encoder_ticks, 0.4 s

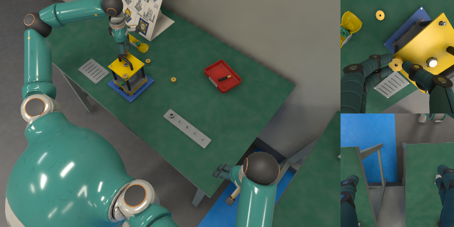R joints 115 127 -55 119 122 -108 -62, 322 -427 203, 1 1 -100, 0 100 1, 126, tips 0 -75 146, 12 74 147, -12 74 147. L joints 129 81 -75 101 -72 101 -86, 511 255 152, 1 0 -100, -73 -68 -1, 14, tips 0 16 144, 12 -15 146, -12 -15 146. Torso joints 322. Base. Camera 98 -376 968, 33 31 -89, 65 -76 -2
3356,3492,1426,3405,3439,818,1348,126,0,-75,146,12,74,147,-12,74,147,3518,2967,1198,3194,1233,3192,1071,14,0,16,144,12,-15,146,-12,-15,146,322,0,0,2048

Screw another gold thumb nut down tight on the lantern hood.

3357,3492,1427,3405,3439,817,1348,126,0,-75,146,12,74,147,-12,74,147,3546,2968,1161,3192,1242,3180,1298,19,0,18,145,12,-18,146,-12,-17,146,322,0,0,2048
